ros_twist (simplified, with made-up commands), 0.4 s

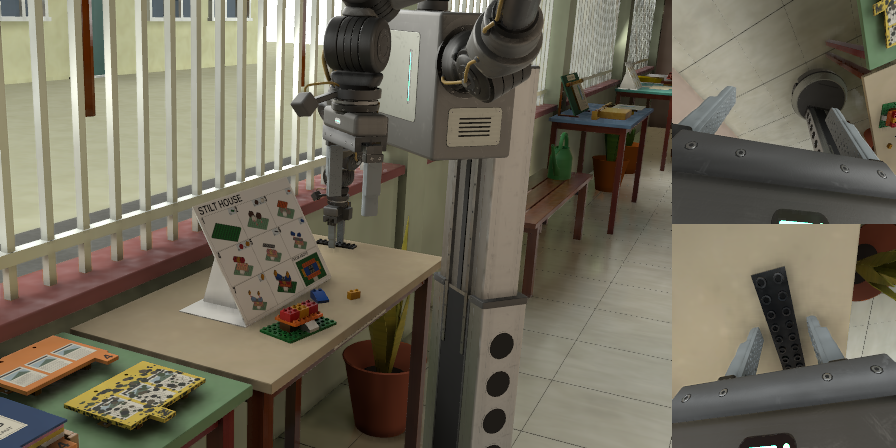R -94 -757 12, 0 0 -100, -73 -68 0, 54. L 427 468 466, 0 0 -100, 0 -100 0, 110. Base. Camera 894 1481 725, -39 -88 -26, -92 39 4

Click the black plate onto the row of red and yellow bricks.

right_twist: {linear: {x: 0.000, y: 0.000, z: 0.000}, angular: {x: 0.00, y: 0.00, z: 0.00}}
right_gripper: {position: 0.005}
left_twist: {linear: {x: 0.000, y: 0.000, z: 0.000}, angular: {x: 0.00, y: 0.00, z: 0.00}}
left_gripper: {position: 0.110}
cmd_vel: {linear: {x: 0.000, y: 0.000}, angular: {z: 0.000}}
